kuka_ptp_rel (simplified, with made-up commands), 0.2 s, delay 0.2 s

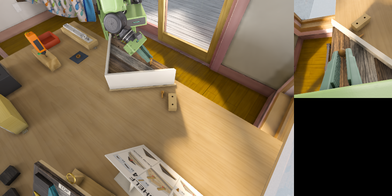R joints 2 31 126 111 37 28, 803 108 139, 53 54 -65, 71 -70 0, 14. Torso joints 615. Base. Camera 1398 -25 703, -55 9 -83, 23 97 -5

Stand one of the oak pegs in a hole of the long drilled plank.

PTP_REL {A1 0.01, A2 0.38, A3 0.19, A4 0.69, A5 0.22, A6 -0.88}
GRIP(7.3)
